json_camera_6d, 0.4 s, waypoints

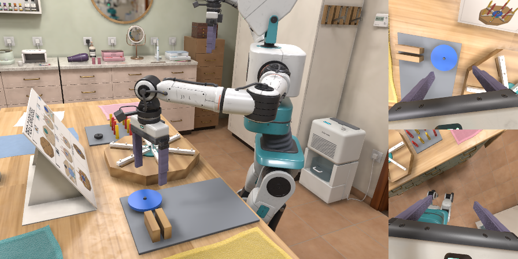R 81 -390 1455, -5 92 38, 17 -37 91, 128. L -133 127 909, -4 92 39, -66 -32 68, 117. Base. Camera 1442, 5 -92 -38
{"right": {"position": [0.081, -0.390, 1.455], "rotation": [-0.984, -0.109, 0.143, 0.174, -0.368, 0.913], "gripper": 0.128}, "left": {"position": [-0.133, 0.127, 0.909], "rotation": [-0.748, 0.230, -0.623, -0.663, -0.316, 0.679], "gripper": 0.117}, "base": [0.000, 0.000, 0.000]}

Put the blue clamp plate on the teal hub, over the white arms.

{"right": {"position": [0.080, -0.390, 1.455], "rotation": [-0.984, -0.108, 0.143, 0.174, -0.369, 0.913], "gripper": 0.128}, "left": {"position": [-0.144, 0.173, 0.879], "rotation": [-0.599, 0.276, -0.752, -0.799, -0.260, 0.542], "gripper": 0.117}, "base": [0.000, 0.000, 0.000]}
